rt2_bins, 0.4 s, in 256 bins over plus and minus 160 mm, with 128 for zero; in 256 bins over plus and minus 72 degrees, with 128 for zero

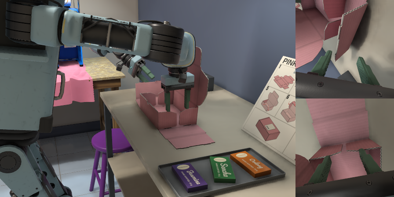R 494 -103 83, 2 0 -100, -100 0 -2, 65. L 514 247 89, 50 -63 -59, 2 69 -72, 58. Base. Camera 32 -1086 494, 31 89 -33, 94 -34 -1

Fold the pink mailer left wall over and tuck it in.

0 128 128 128 128 128 128 103 127 139 116 125 128 129 109 128 128 128
